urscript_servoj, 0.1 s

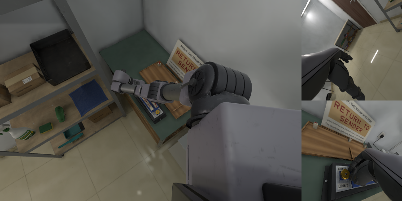R joints 18 22 44 6 -101 155, 301 -534 860, -4 0 -100, -99 -17 4, 0, tips 9 42 122, 21 58 125, 5 54 123, -12 42 57, -28 40 52. L joints -34 4 123 146 57 -149, 276 281 933, -1 34 -94, -92 -37 -12, 96, tips 15 12 123, 26 -105 124, 5 -106 125, -16 -106 122, -40 -102 103. Torso joints 661. Base. Head -83 66. Camera 167 -59 1751, 5 -40 -91, -99 -12 0
servoj([0.3119, 0.3828, 0.7733, 0.1096, -1.7669, 2.7098]) # right
rq_move(255) # right
set_thumb([0.009, 0.042, 0.122]) # right
set_index([0.021, 0.058, 0.125]) # right
set_middle([0.005, 0.054, 0.123]) # right
set_ring([-0.012, 0.042, 0.057]) # right
set_little([-0.028, 0.040, 0.052]) # right
servoj([-0.6013, 0.0784, 2.1519, 2.5473, 0.9994, -2.6017]) # left
rq_move(0) # left
set_thumb([0.015, 0.012, 0.123]) # left
set_index([0.026, -0.105, 0.124]) # left
set_middle([0.005, -0.106, 0.125]) # left
set_ring([-0.016, -0.106, 0.122]) # left
set_little([-0.040, -0.102, 0.103]) # left
set_torso([0.661])
set_base([0.000, 0.000, 0.0000])
set_head([-1.4488, 1.1507])

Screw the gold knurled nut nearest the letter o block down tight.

servoj([0.3025, 0.3927, 0.8081, 0.1184, -1.7915, 2.7140]) # right
rq_move(180) # right
set_thumb([0.015, 0.023, 0.124]) # right
set_index([0.022, 0.071, 0.125]) # right
set_middle([0.005, 0.070, 0.125]) # right
set_ring([-0.012, 0.041, 0.063]) # right
set_little([-0.028, 0.039, 0.058]) # right
servoj([-0.6011, 0.0764, 2.1516, 2.5466, 0.9984, -2.6025]) # left
